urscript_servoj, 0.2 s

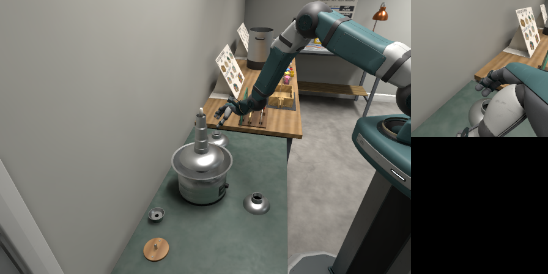R joints 57 62 96 -30 54, 456 -537 187, 64 -8 -77, -13 -99 0, 71, tips 15 4 124, 24 89 125, 7 90 125. Torso joints 763. Base. Camera 653 494 785, -11 -83 -55, -99 14 -1
servoj([0.9898, 1.0840, 1.6710, -0.5237, 0.9502])
rq_move(66)
set_thumb([0.015, 0.004, 0.124])
set_index([0.024, 0.089, 0.125])
set_middle([0.007, 0.090, 0.125])
set_torso([0.763])
set_base([0.000, 0.000, 0.0000])

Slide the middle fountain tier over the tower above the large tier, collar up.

servoj([1.0372, 1.2144, 1.4816, -0.4676, 0.9482])
set_middle([0.007, 0.089, 0.125])
set_base([0.000, 0.000, -0.0001])
